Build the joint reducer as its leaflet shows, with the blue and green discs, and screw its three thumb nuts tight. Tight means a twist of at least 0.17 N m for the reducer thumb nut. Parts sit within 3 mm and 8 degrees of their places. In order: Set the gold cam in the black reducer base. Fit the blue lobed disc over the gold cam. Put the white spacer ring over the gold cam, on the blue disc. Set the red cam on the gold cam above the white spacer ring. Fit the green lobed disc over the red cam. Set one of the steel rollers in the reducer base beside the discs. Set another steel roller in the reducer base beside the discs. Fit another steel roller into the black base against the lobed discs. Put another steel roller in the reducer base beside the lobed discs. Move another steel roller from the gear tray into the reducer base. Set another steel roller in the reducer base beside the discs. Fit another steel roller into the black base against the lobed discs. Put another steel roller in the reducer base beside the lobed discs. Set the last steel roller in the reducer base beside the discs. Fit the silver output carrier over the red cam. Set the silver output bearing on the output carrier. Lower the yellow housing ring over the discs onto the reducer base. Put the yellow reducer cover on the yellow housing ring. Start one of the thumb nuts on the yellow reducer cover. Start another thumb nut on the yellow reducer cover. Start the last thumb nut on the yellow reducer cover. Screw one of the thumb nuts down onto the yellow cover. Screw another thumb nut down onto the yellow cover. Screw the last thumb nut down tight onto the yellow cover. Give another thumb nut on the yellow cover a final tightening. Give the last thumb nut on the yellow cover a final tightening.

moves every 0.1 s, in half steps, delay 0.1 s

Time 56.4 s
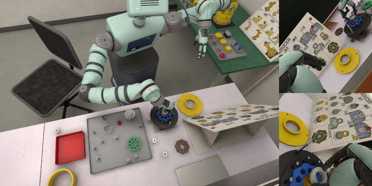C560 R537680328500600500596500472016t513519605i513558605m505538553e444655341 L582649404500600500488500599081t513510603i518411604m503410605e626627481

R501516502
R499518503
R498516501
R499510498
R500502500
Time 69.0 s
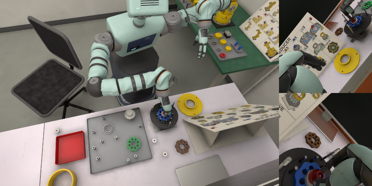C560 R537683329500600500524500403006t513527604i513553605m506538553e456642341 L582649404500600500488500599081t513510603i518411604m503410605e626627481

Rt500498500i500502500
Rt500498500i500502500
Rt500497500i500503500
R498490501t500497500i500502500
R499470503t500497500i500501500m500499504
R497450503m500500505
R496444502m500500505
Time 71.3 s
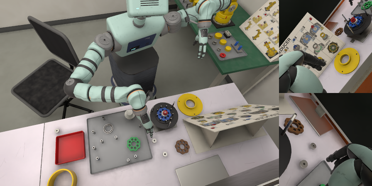C560 R511685306500600500545500411059t512489603i513586605m505537563e429648344 L581649404500600499488501599081t513510603i518411604m503410605e626627481

R432542442500484500500
R436540447498484501500
R457536464498488501500
R474530480
R489516494500498500500
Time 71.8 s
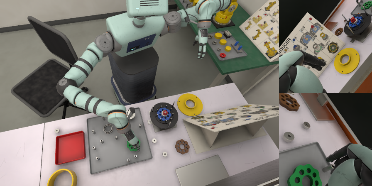C560 R496696293500600500557500418059t512489603i513585605m505537563e418654348 L581649404500600500488500599081t513510603i518411604m503410605e626627481

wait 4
R501498502
hold
R502496504
hold
hold
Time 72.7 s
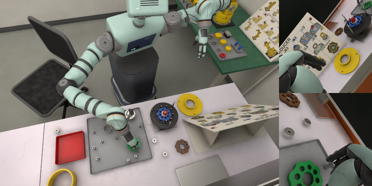C560 R495698293500600500557500418059t512489603i513586605m505537563e417655349 L581649404500600500488500599081t513510603i518411604m503410605e626627481

hold
hold
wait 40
R498500501
R498516501
R499532503
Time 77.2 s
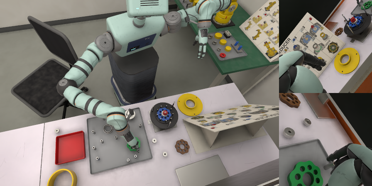C560 R495698292500600500557500418060t512489603i513587604m505537563e417655349 L581649404500600500488500599081t513510603i518411604m503410605e626627481

R499536503
R499530503
R499516503
hold
R501496502
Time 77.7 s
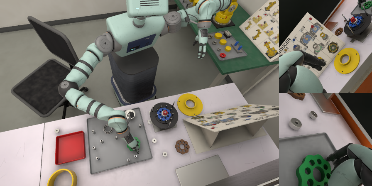C560 R495706293500600500557500418060t512489603i513587604m505537563e417659349 L581649404500600500488500599081t513510603i518411604m503410605e626627481

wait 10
Rt500504501i500499500
Rt500510501i500495501
Ri500495501
Rt500507501i500497500
Rt500506500i500500499
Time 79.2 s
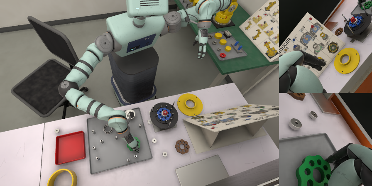C560 R495706293500600500557500418049t513497604i513581606m505537563e417659349 L581649404500600500488500599081t513510603i518411604m503410605e626627481

Rt500506501
Rt501514501i500493501m500500498
Rt501522500i500484501m500500497
R499496503t501522500i501482502
R499492503m500500497
R506474508500496500500t501522499i501484501m500500497
R518454516500492500500
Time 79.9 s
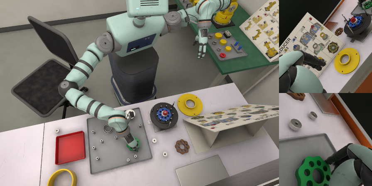C560 R495706293500600500557500418044t513500605i513577607m505537559e417659349 L581649404500600500488500599081t513510603i518411604m503410605e626627481

R537440532500484500500m500500497
R555434548500474500500
R562432554500470500500
R563432556500470500500m500500498
R562432554500472500500
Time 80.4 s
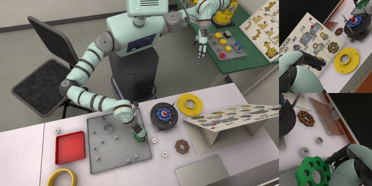C560 R507691302500600500571500430044t513500604i513577607m505537556e422654347 L581649404500600500488500599081t513510603i518411604m503410605e626627481

R562432554500472500500
R563432556500470500500t501523500m500501498
R563432556500470500500
R565440555502470499500
R565456555502470499500
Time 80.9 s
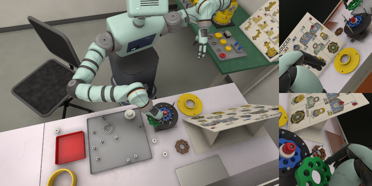C560 R524673317499600499588500452044t513500604i513577607m505537553e434648343 L581649404500600500488500599081t513510603i518411604m503410605e626627481

R553500549500474500500
R539542536500480500500
R521554519
R506546508
R497524503
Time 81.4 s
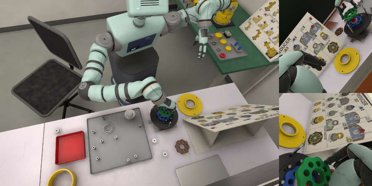C560 R538676327499600500596501471044t513500605i513577607m505538552e445651341 L582649404500600500488500599081t513510603i518411604m503410605e626627481

R497504503499498498500
hold
R498496501500500500500
R499498498
R500506500504498494500
